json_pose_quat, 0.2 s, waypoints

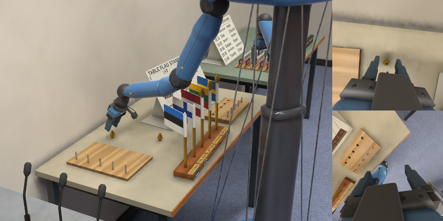R 518 -373 1033, 0 0 -100, 0 -100 0, 94. L 539 499 825, 37 21 -90, 50 -86 0, 46. Base. Camera -1538 1234 1865, 82 -41 -40, -45 -89 -1
{"right": {"position": [0.518, -0.373, 1.033], "rotation": [0.000, 1.000, 0.000, 0.001], "gripper": 0.094}, "left": {"position": [0.539, 0.499, 0.825], "rotation": [0.055, -0.942, -0.254, -0.212], "gripper": 0.046}, "base": [0.000, 0.000, 0.000]}

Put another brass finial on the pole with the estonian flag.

{"left": {"position": [0.538, 0.498, 0.802], "rotation": [0.055, -0.942, -0.254, -0.211]}}
